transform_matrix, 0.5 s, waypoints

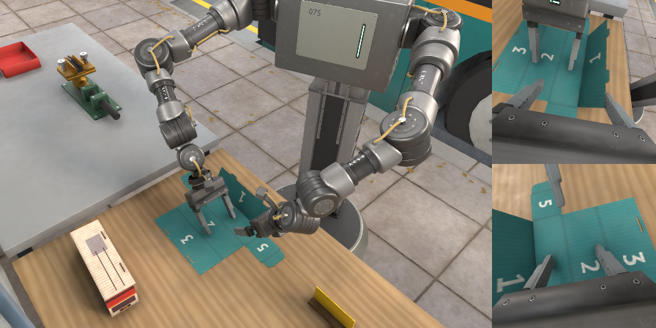R 589 -138 817, 24 53 -81, 91 -41 0, 79. L 569 -36 859, -27 -66 -70, -91 41 -3, 110. Base. Camera 1218 244 1741, -66 -31 -69, -43 90 0
right matrix: 0.332 0.912 0.241 0.589 0.741 -0.411 0.531 -0.138 0.583 0.002 -0.812 0.817; gripper: 0.079
left matrix: -0.307 -0.911 -0.275 0.569 -0.633 0.411 -0.656 -0.036 0.710 -0.027 -0.703 0.859; gripper: 0.110
base: 0.000 0.000 0.000

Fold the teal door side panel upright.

right matrix: 0.333 0.913 0.235 0.587 0.750 -0.407 0.521 -0.138 0.572 0.002 -0.820 0.806
left matrix: -0.288 -0.913 -0.288 0.560 -0.646 0.407 -0.646 -0.032 0.707 0.001 -0.707 0.824; gripper: 0.046
